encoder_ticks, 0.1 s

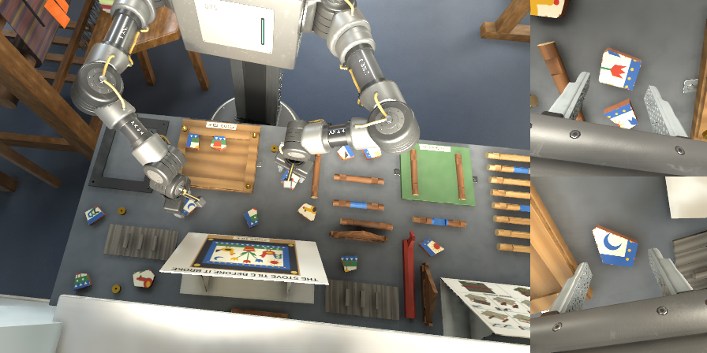R joints 98 3 -126 76 -57 16 -106, 578 -85 66, 0 0 -100, 100 3 0, 71. L joints 99 32 -125 126 -61 -10 -18, 401 236 67, -1 0 -100, -30 -95 0, 67. Torso joints 686. Base. Camera 840 232 1179, -34 -7 -94, -21 98 1
3158,2078,616,2914,1402,2225,844,71,3179,2411,627,3484,1357,1933,1841,67,686,0,0,2048

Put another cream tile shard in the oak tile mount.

3151,2076,613,2908,1405,2221,841,71,3179,2411,627,3484,1357,1934,1842,67,686,0,0,2048
